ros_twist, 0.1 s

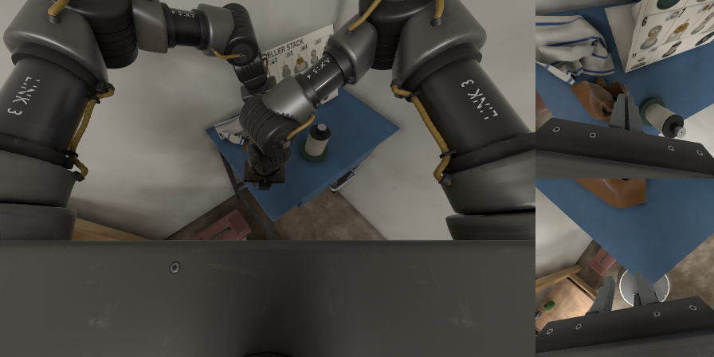R 372 19 924, 14 10 -98, 2 -99 -10, 35. L 644 2 979, 27 -22 -94, 9 -96 25, 3. Base. Head 0 62. Camera 115 0 1440, 47 0 -88, 0 -100 0

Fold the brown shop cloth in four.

right_twist: {linear: {x: 0.000, y: 0.000, z: 0.000}, angular: {x: 0.00, y: 0.00, z: 0.00}}
right_gripper: {position: 0.035}
left_twist: {linear: {x: 0.008, y: -0.029, z: -0.040}, angular: {x: -0.09, y: -0.08, z: -0.08}}
left_gripper: {position: 0.004}
cmd_vel: {linear: {x: 0.000, y: 0.000}, angular: {z: 0.00}}
head: {pan: 0.00, tilt: 0.00}
